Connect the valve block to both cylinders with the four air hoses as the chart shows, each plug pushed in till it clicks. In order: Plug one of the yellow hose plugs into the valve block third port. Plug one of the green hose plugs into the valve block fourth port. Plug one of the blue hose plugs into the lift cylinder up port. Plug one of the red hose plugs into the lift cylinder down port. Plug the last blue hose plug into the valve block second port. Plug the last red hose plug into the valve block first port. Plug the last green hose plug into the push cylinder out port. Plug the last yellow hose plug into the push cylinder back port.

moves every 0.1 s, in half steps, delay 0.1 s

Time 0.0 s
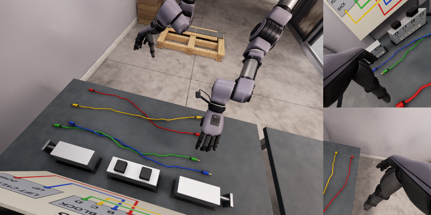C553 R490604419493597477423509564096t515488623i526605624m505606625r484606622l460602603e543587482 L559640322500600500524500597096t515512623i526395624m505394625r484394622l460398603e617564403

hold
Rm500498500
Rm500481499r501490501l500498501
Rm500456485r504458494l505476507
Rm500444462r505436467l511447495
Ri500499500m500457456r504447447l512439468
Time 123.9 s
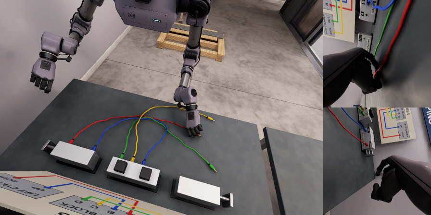C553 R376633369450579464543486411011t515528609i523565610m505544574r489540566l473537559e387611487 L566673340556574463539515591001t515466607i522443609m505456570r489459562l473462557e562628457

L501500502m500500497r500500497l500500498
L500488500m500500497r500500497l500500498
L498474499t503487494i499514492m500500497l500499498
L490452494501506502500t502492496i499509495m500500497r500499497l500499498
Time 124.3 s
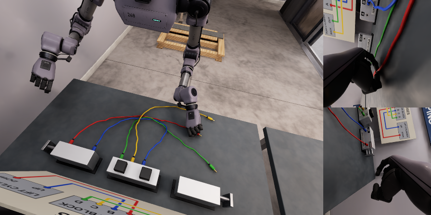C553 R376633369450579464543487411011t515528609i523565610m505544574r489540566l473537559e387611487 L566671340556574464539515591001t515466608i522443609m505456567r489459559l473462554e561628458

L480438489501512502500t502494497i499507496m500500497l500499498
L465430479501522502500r500499498l500499498
L448430469501530502500m500499498r500499499
L435438462499536502500t502493497i499508496r500499499l500499499
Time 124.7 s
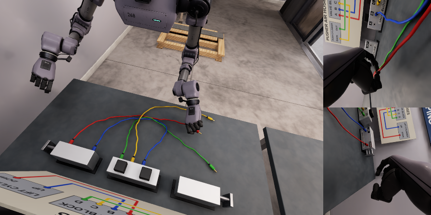C553 R376633369450579464543487411011t515528609i523565610m505544574r489540566l473537559e387611487 L560659337550575458549515586002t515466608i522443609m505456564r488458557l472461552e559629457

L433454461499536502500t502491496i499509494r500499499
L432468459501538504500t503489496i499511494
L437480460501536504500t503488494i499512492
L437486460499538504500t504486493i499514491
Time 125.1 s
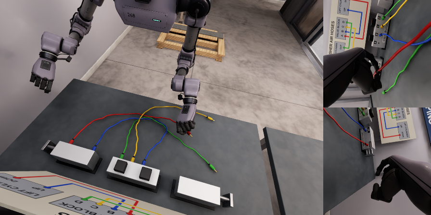C553 R376633369450579464543487411011t515528609i523565610m505544574r489540566l473537559e387611487 L545650328536576446570517570002t515466608i522443610m505455563r488457556l472460551e552632449

L442496462499536504500t504485493i499515490
L444502464501538504500
L448506465501538504500
L453510465501536504500
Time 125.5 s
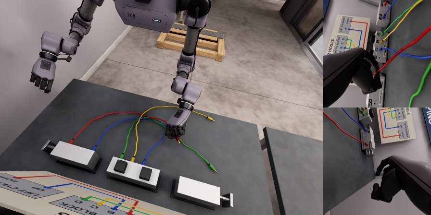C553 R376633369450579464543487411011t515528609i523565610m505544574r489540566l473537559e387611487 L532648320519576438585519548002t515466608i522443610m505455563r488457556l472460551e551634438

L455516467501536504500
L458520468501538504500
L462524469501538504500
L466526468501538504500
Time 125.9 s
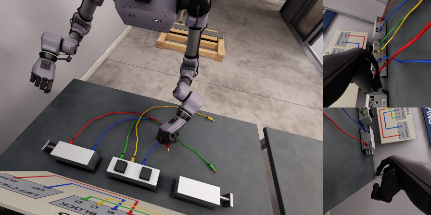C553 R376633369450579464543487411011t515528609i523565610m505544574r489540566l473537559e387611487 L521652313500576435595521524002t515466608i522443610m505455563r488457556l472460551e555634427

L470528469501536504500
L475532470501536504500
L479534469501534504500
L483528463501524504500
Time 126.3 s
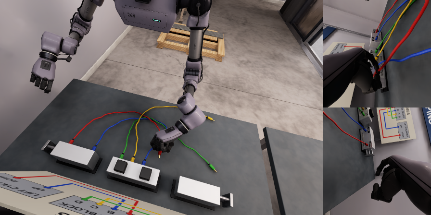C553 R376633369450579464543487411011t515528609i523565610m505544574r489540566l473537559e387611487 L514658306481576438597523498002t515466608i522443610m505455563r488457556l472460551e559632414

L485522461502512501500
L489514468
L494508479t504487494i499514491
L499502490500500500500t503488495i499512492
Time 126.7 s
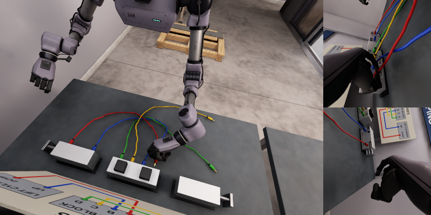C553 R376633369450579464543487411011t515528609i523565610m505544574r489540566l473537559e388611487 L511662299475576440597524490002t515466608i522443610m505455563r488457556l472460551e557630403

Lt502493497i499508495m500499499l500499499
Lt502494498m500499500
hold
hold
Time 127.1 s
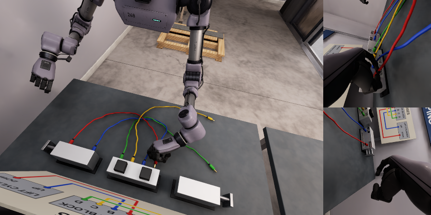C553 R376633369450579464543487411011t515528609i523565610m505544574r489540566l473537559e387611487 L511661298475576440597524490003t515466608i522443609m505455562r488457556l472459550e557629402

hold
L499500498t502491497i499509495
L500500494t502491496i499509494
L500500492t502490496i499510494
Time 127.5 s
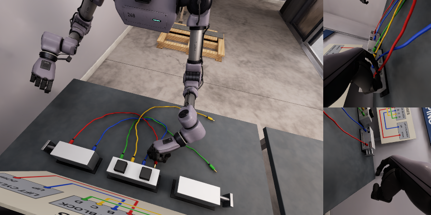C553 R376633369450579464543487411011t515528609i523565610m505544574r489540566l473537559e387611487 L511662298475576440597524490003t516466608i522443609m505454563r488457556l472459550e556629402

L500498492
L498498492
L498498492
L498498492
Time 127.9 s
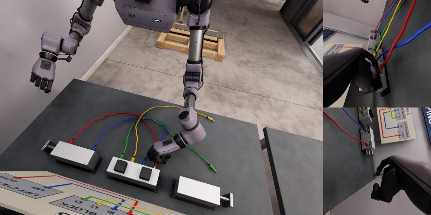C553 R376633369450579464543487411011t515528609i523565610m505544574r489540566l473537559e387611487 L510661296475576440597524490003t516466608i522443609m505454563r488457556l472459550e556629400

L498498492
L498498492
L498498492
L498498492
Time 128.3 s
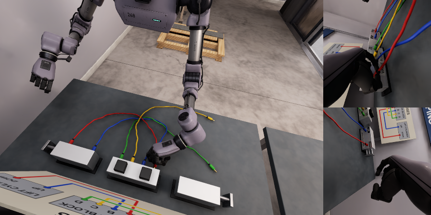C553 R376633369450579464543487411011t515528609i523565610m505544574r489540566l473537559e387611487 L510661295475576440597524490003t516466608i522443609m505454563r488457556l472459550e555628398

L500498492
L500498492t502488495i499512492
Lt502486494i499514491
L498498494t503484493i499516490
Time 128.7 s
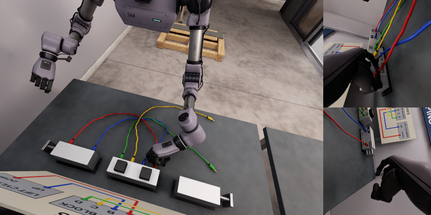C553 R376633369450579464543487411011t515528609i523565610m505544574r489540566l473537559e387611487 L510661294475576441597524490003t516466608i522443609m505454563r488457556l472459550e555628397

Lt503482491i499518488
Lt503480490i498519487
Lt503479489i498520486
hold
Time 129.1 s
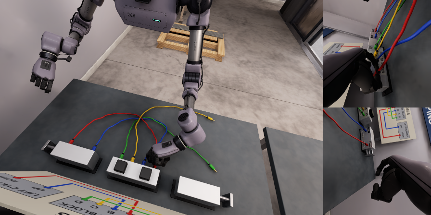C553 R376633369450579464543487411011t515528609i523565610m505544574r489540566l473537559e387611487 L510661294475576441597524490002t516466608i522444609m505454563r488457556l472459550e555628397

hold
L500498494494498502500t504477488i498521484
L500500492490498503500t504477487i498522483
L500500492488498503500
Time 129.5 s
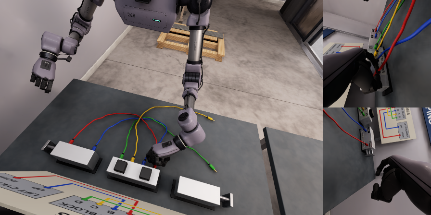C553 R376633369450579464543487411011t515528609i523565610m505544574r489540566l473537559e387611487 L510661294475575439596524490002t515466608i522443609m505454563r488457556l472459550e555628398

L499498490487498506500
L496496487
L496496485
L495494483
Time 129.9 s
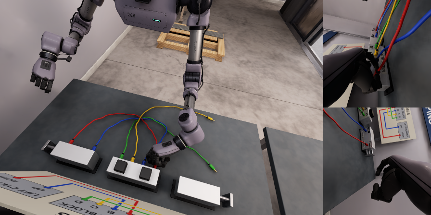C553 R376633369450579464543487411011t515528609i523565610m505544574r489540566l473537559e387611487 L510661293474570434596526490002t515466608i522444609m505454563r488457556l472459550e556629399

L496492478
L495492474
L494492471
L493492469
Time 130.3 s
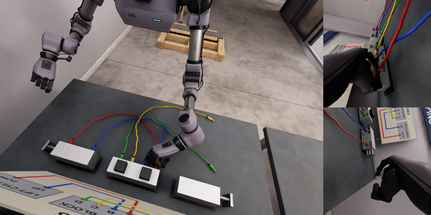C553 R376633370450579464543487411011t515528609i523565610m505544574r489540566l473537559e387611487 L509661292473571435596526490003t515466608i522443609m505454563r488457556l472459550e555628397

L493492467
L494490471
L495492476
hold
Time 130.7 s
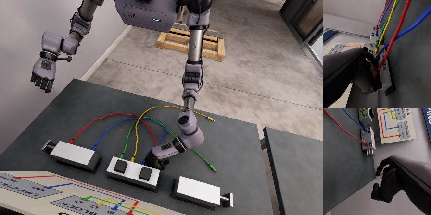C553 R376633370450579464543487411011t515528609i523565610m505544574r489540566l473537559e387611487 L509661290473571435596526490003t515467608i522444609m505454563r488457556l472459550e554627396

hold
L498494486
L500496494
L502498501
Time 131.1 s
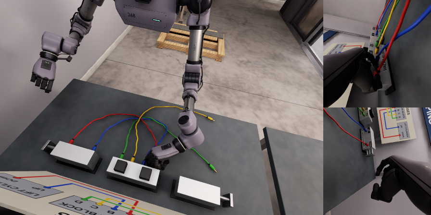C553 R376633369450579464543487411011t515528609i523565610m505544574r489540566l473537559e387611487 L509661290473571434596526490003t515467608i522444609m505454563r488457556l472459550e554627396

L502500508
L502502508
hold
Lt506476486
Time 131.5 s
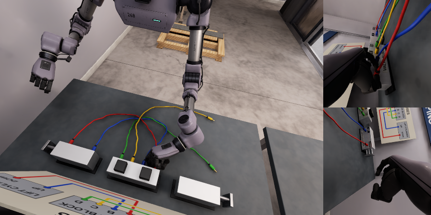C553 R376633369450579464543487411011t515528609i523565610m505544574r489540566l473537559e387611487 L509661291474570434596526490002t514466608i522444610m505454563r488457556l472459550e555628398

hold
Lt505482490i499517488
L501500502t502494497i500507496
Lt500501500i500500499
L500500500499500498500i500499500
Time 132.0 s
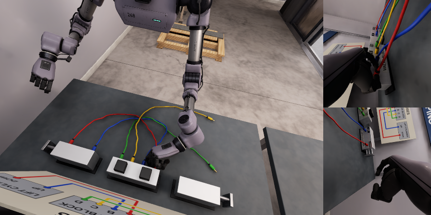C553 R376633369450579464543487411011t515528609i523565610m505544574r489540566l473537559e387611487 L509661291474570434596526490002t513466608i522444610m505454563r488457556l472459550e555628398

L500502500t500501500
Lt500501500i500499500
Lt500504500i500497500
Lt501508501i501492499m500501503r500501503l500501503
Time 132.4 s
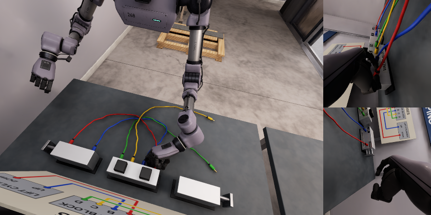C553 R376633369450579464543487411011t515528609i523565610m505544574r489540566l473537559e387611487 L509661291474570433596526490004t513467608i522442611m505454563r488457556l472459550e555628398

Lt502507500i501492499m500501506r500501505l500501504
Lt502503500i500495499r500501505l500501504
L501496502t501499500i500499500m500500506r500501506l500501505
L504478507t501498500i500501500m500500505r500501505
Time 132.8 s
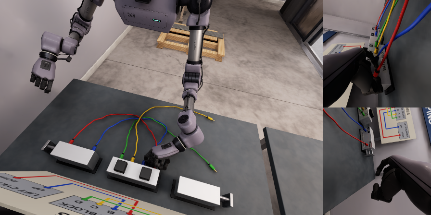C553 R376633369450579464543487411011t515528609i523565610m505544574r489540566l473537559e387611487 L509661291474570434596526490015t515474608i523434610m505456568r488458560l472460554e555628398

L513458511500498500500m500501505r500501505l500501504
L537442514499492498500l500501503
L564438519501486498500l500501502
L586450517501478498500m500500501l500501501
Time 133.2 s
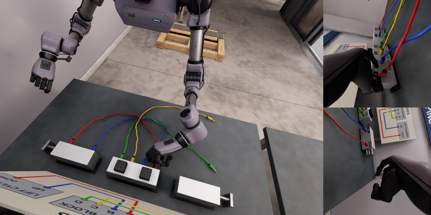C553 R375633369450579464543486411011t515528609i523565610m505544574r489540566l473537559e387611487 L515652294477570433597525494012t515472608i523435609m505456573r489460566l473462559e563629402

L596470510503470497500
L600488507503464497500
L603498504501462498500
L601506503501462496500
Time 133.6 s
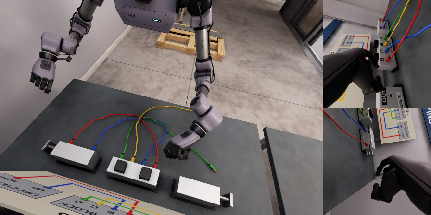C553 R376633369450579464543486411011t515528609i523565610m505544574r489540566l473537559e387611487 L533646296492572431597523513012t515472608i523435609m505456574r489460566l473462560e575627408

L602514500503462495500
L596518500503462495500
L596524500503460495500
L589530500503462495500
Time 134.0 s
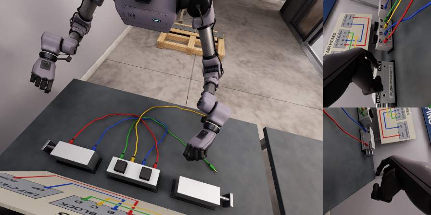C553 R376633369450579464543486411011t515528609i523565610m505544574r489540566l473537559e387611487 L557649296515574434589520542012t515472608i523435609m505456574r489460566l473462560e587623416

L583534500503462495500
L568536499501466496500
L548534499501474496500
L529532498501482496500
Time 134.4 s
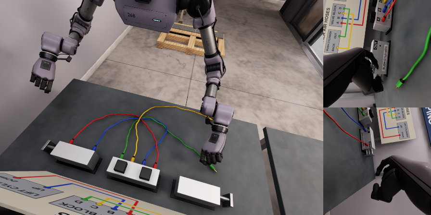C553 R376633369450579464543486411011t515528609i523565610m505544574r489540566l473537559e387611487 L573655296531574441577517561012t515472608i523435609m505456574r489460566l473462560e589622419

L516526498501488498500
L506516500
hold
hold
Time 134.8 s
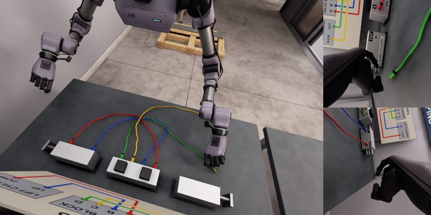C553 R376633369450579464543487411011t515528609i523565610m505544574r489540566l473537559e387611487 L577660296537575445572515568012t515472608i523435609m505456574r489460566l473462560e586624419

hold
L500520500499494498500
L500538500499488498500
L497548503500488500500
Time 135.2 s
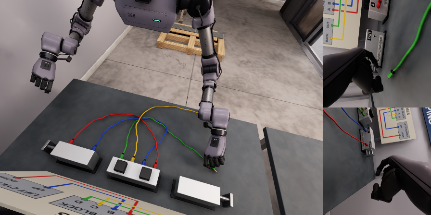C553 R376633369450579464543486411011t515528609i523565610m505544574r489540566l473537559e387611487 L578663296539574446570515570012t515472608i523435609m505456574r489460566l473462560e584625419

L499546502500492500500
L500536500500496500500
L502526499
L502516499
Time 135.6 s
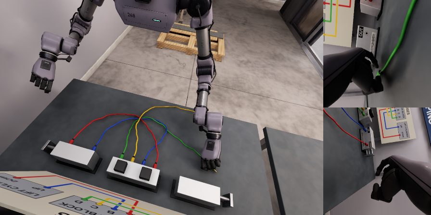C553 R376633369450579464543487411011t515528609i523565610m505544574r489540566l473537559e387611487 L577671297542574448566515574012t515472608i523435609m505456574r489460566l473462560e577628419

L500508500
L500504500
hold
hold
L500502500499500498500t500497500i499503500
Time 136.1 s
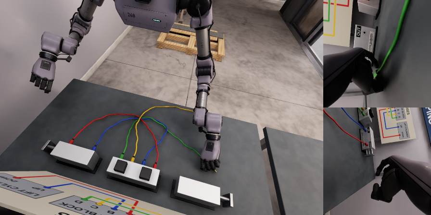C553 R376633369450579464543487411011t515528609i523565610m505544574r489540566l473537559e387611487 L578673297542574448566515574012t515472608i523435609m505456574r489460566l473462560e577628418

Lt500496500i499505500
hold
Lt500497500i499505500
L501502502i499505500
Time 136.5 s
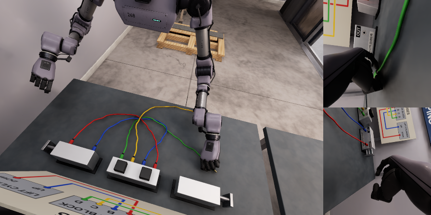C553 R376633369450579464543487411011t515528609i523565610m505544574r489540566l473537559e387611487 L578673297542574447566515574006t515469608i522439609m505456574r489460566l473462560e576628418

Lt500498500
Lt501500500i500500501
Lt501496497i500504497m500500499r500500499l500500499
L501502502501500502500t502489495i499510494m500500497r500500497l500500497
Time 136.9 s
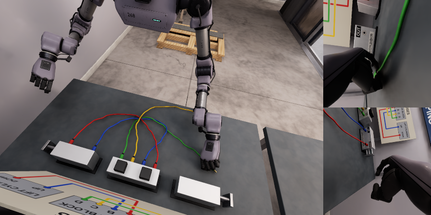C553 R376633369450579464543487411011t515528609i523565610m505544574r489540566l473537559e387611487 L578673297542574447566515574004t515468609i522442610m505456574r489460566l473462560e576628418

Lt502485492i499514491
Lt501491496i499510495m500500497r500500497
Lt501494498i499507497m500500497r500500497l500500498
L500498500m500500497l500500498
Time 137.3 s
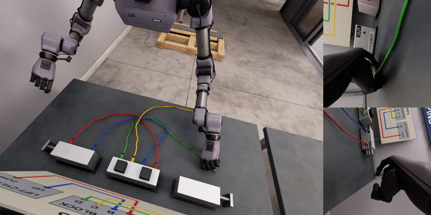C553 R376633369450579464543486411011t515528609i523565610m505544574r489540566l473537559e387611487 L578673297542574448566515574002t515466607i522443609m505456571r489460563l473462557e576628419

L500488500m500500497r500500497l500500498
L498474501m500500497r500500497l500500498
L496454501500504500500
L488436501500510500500m500500497r500499497l500499498
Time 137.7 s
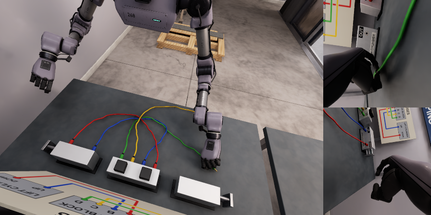C553 R376633369450579464543487411011t515528609i523565610m505544574r489540566l473537559e387611487 L577669297542574447566515574002t515466608i522443609m505456567r489460559l473462554e577628419

L476424503501518502500
L462420506501526504500m500500497l500499498
L453434509501534504500t502492497i500508495m500499498r500499499
L446452509501536504500t502491496i499510494l500499499
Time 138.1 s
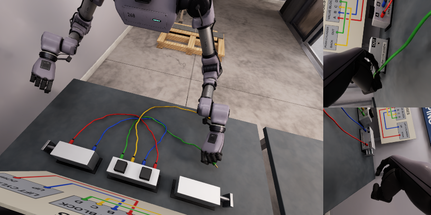C553 R376633369450579464543486411011t515528609i523565610m505544574r489540566l473537559e387611487 L571654298533575442576516563002t515466608i522443609m505456564r488459557l473461552e585624420

L446472509502536506500t502489495i499511493r500499499
L450486506502536506500t503488494i499513492l500499499
L454496505500536506500t503486493i499514491
L457504502502536506500t504485493i499515490
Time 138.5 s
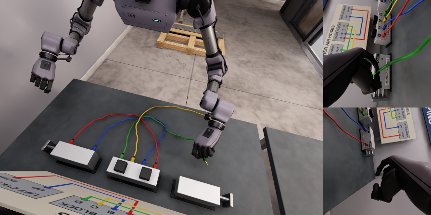C553 R376633369450579464543487411011t515528609i523565610m505544574r489540566l473537559e387611487 L558649299512575436590518539002t514466607i522443609m505455563r488457556l472460551e592620417

L461514501502538506500t504484493i499516490
L464520498502536506500
L467526495502536506500
L469532492502536506500
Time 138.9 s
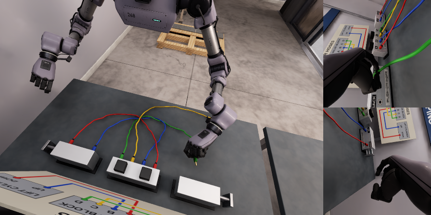C553 R376633369450579464543487411011t515528609i523565610m505544574r489540566l473537559e387611487 L550652299495576435596520517002t514466608i522443610m505455563r488457556l472460551e592619413

L475534486502536506500
L478536481502534506500
L481530470501524504500
L484524465501512502500
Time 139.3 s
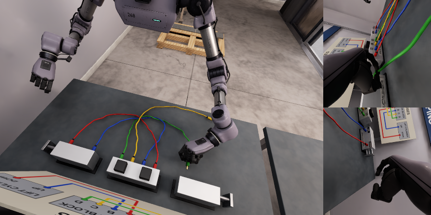C553 R376633369450579464543487411011t515528609i523565610m505544574r489540566l473537559e388611487 L545659296477576439597524493002t514466608i522443610m505455563r488457556l472460551e588619403

L487514470
L492506479
Lt504489495i499512492m500500499r500499500
L501500498t504494498i500508495l500499500
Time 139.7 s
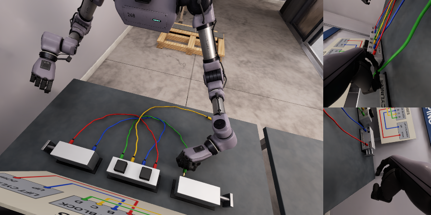C553 R376633369450579464543487411011t515528609i523565610m505544574r489540566l473537559e387611487 L542662290474576440596525490002t514466608i522443610m505455563r488457556l472460551e581619394

hold
hold
Lt502493497
hold
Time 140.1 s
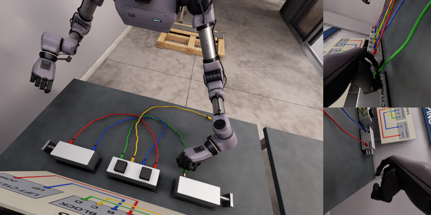C553 R376633369450579464543487411011t515528609i523565610m505544574r489540566l473537559e387611487 L542661290475576440596525490002t516467608i522443610m505455562r488457556l472459551e581619394

hold
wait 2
Lt502492497i499509495
L499500496t502491496i499510494
L498500492
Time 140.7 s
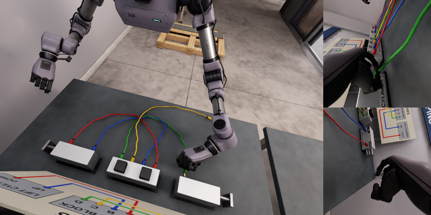C553 R376633369450579464543487411011t515528609i523565610m505544574r489540566l473537559e387611487 L542661290475576440596525490002t515467608i522443610m505455562r488457556l472459551e581619394

L498498492
L498498492
L498498494
L498498492
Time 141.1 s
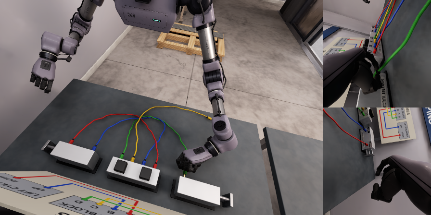C553 R376633369450579464543487411011t515528609i523565610m505544574r489540566l473537559e387611487 L542661289475576440596525490002t515467608i522443610m505455562r488457556l472459551e580619393

L498498492
L498498492
L498498494
L498498492
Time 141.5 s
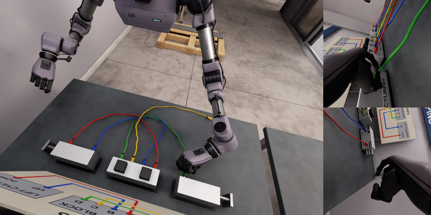C553 R376633369450579464543487411011t515528609i523565610m505544574r489540566l473537559e387611487 L541661287475576440596525490002t515467608i522443610m505455562r488457556l472459551e579618391

L498498492
L500498492t502490496i499511493
Lt502487495i499513492
L498498492t502485494i499515490
